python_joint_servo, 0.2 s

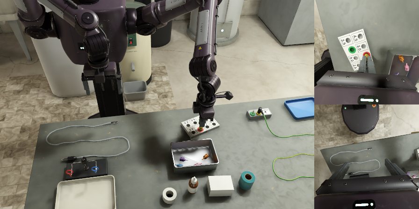R joints 155 -1 -124 108 -33 51 -153, 371 54 197, 0 0 -100, 0 100 0, 110. L joints -28 130 3 104 -51 27 35, 439 437 56, 0 -1 -100, 100 0 0, 3. Torso joints 621. Camera 1167 202 917, -70 5 -71, 7 100 0
right.servo_j([2.704, -0.024, -2.167, 1.891, -0.572, 0.892, -2.675])
right.gripper.move(0.110)
left.servo_j([-0.487, 2.266, 0.050, 1.811, -0.897, 0.465, 0.603])
left.gripper.move(0.003)
torso.move(0.621)

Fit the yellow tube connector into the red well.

left.servo_j([-0.498, 2.263, 0.052, 1.810, -0.890, 0.458, 0.605])
left.gripper.move(0.000)
